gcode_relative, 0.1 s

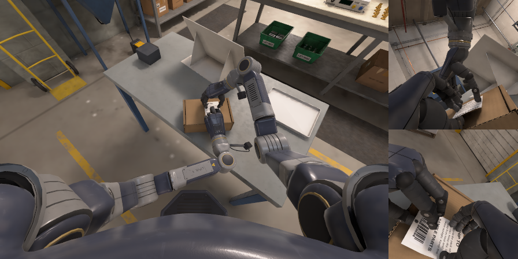R 553 -90 893, 1 0 -100, 4 100 0, 45, tips 15 16 125, 21 76 125, 4 76 125, -12 77 122, -27 79 109. L 488 -94 905, 80 7 -59, -57 -17 -80, 22, tips 14 -26 124, 23 -63 126, 5 -63 125, -10 -40 59, -22 -40 55. Base. Head 0 60. Camera 98 0 1454, 50 0 -87, 0 -100 0

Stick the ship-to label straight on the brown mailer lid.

T1 G91 G1 X0.0 Y0.0 Z0.0 A0.0 B0.0 C0.0 S43.5
T1 M100 (thumb) -1.0 0.9 -0.4
T2 G91 G1 X0.0 Y0.0 Z0.0 A0.0 B0.0 C0.0 S27.8
T2 M100 (thumb) 0.1 0.5 -0.9
T2 M100 (ring) 0.0 -1.1 3.6
T2 M100 (little) 0.1 0.4 1.7
